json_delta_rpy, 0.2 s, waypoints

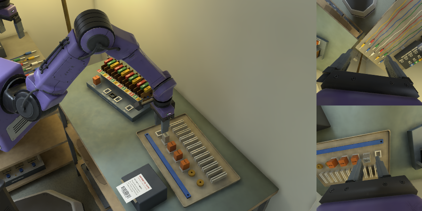R 347 -529 98, 1 1 -100, 60 80 1, 38. L 443 217 266, 0 0 -100, 0 100 0, 94. Base. Camera -435 -858 1018, 66 29 -69, 40 -91 0

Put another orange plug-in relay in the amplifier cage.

{"right": {"position": {"x": -21.9, "y": -49.1, "z": -15.2}, "rotation": {"roll": -0.7, "pitch": 0.3, "yaw": -1.0}}, "left": {"position": {"x": 0.0, "y": 0.2, "z": -0.1}, "rotation": {"roll": 0.1, "pitch": 0.0, "yaw": 0.0}}, "base": {"forward": 0.2, "left": 0.0, "turn_left": 0.0}}
